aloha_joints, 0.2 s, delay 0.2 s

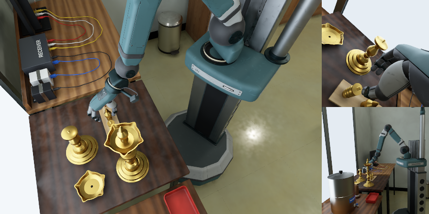R joints 29 30 132 -19 0, 474 -208 164, 1 0 -100, 88 -48 1, 40, tips 15 19 124, 21 73 125, 4 75 125. Torso joints 697. Base. Camera 670 217 855, -43 -35 -83, -64 77 1
[0.499, 0.523, 2.300, -0.335, 0.000, 0.42, 0.015, 0.019, 0.124, 0.021, 0.073, 0.125, 0.004, 0.075, 0.125, 0.697, 0.000, 0.000, 0.000]

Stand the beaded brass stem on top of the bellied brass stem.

[0.502, 0.605, 2.298, -0.406, 0.001, 0.44, 0.015, 0.018, 0.125, 0.021, 0.075, 0.125, 0.004, 0.075, 0.125, 0.697, 0.000, 0.000, 0.000]
